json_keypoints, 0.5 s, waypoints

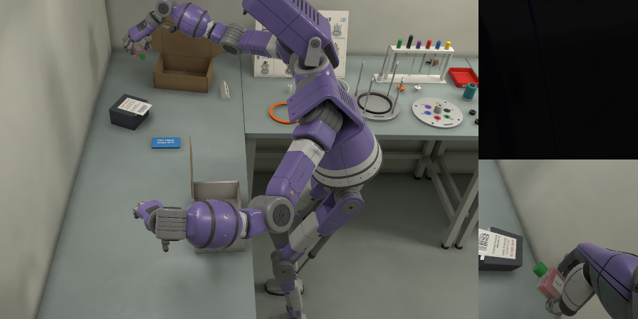R 651 -500 1042, 17 -30 -94, 89 46 1, 42, tips 15 18 124, 20 75 125, 4 75 125, -12 74 122. L 490 444 1066, 9 -16 -98, -50 85 -19, 96, tips 15 12 123, 21 -104 125, 4 -106 125, -13 -107 122. Base. Camera 336 1347 2137, -4 -74 -67, -100 2 4
{"right": {"points": [631.0, -463.7, 1154.5, 623.9, -513.8, 1041.4, 678.7, -485.8, 1042.3], "thumb": [14.7, 18.1, 124.3], "index": [20.2, 74.7, 124.9], "middle": [4.1, 74.6, 125.1], "ring": [-11.9, 74.5, 121.6]}, "left": {"points": [478.6, 463.0, 1184.1, 461.2, 492.8, 1055.3, 518.7, 394.4, 1077.1], "thumb": [14.7, 11.8, 123.0], "index": [21.3, -104.4, 124.7], "middle": [4.1, -106.0, 125.4], "ring": [-12.7, -106.9, 121.7]}, "base": [0.0, 0.0, 0.000]}

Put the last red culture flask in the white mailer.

{"right": {"points": [631.2, -463.6, 1150.1, 629.8, -510.3, 1037.1, 671.5, -489.0, 1037.5], "thumb": [14.2, 30.1, 122.3], "index": [20.1, 68.0, 123.9], "middle": [4.3, 70.8, 124.2], "ring": [-12.2, 73.2, 121.5]}, "left": {"points": [478.6, 462.9, 1180.5, 460.8, 492.8, 1051.8, 518.4, 394.4, 1073.3], "thumb": [14.7, 12.2, 123.8], "index": [21.3, -105.5, 124.6], "middle": [3.9, -105.8, 125.5]}}
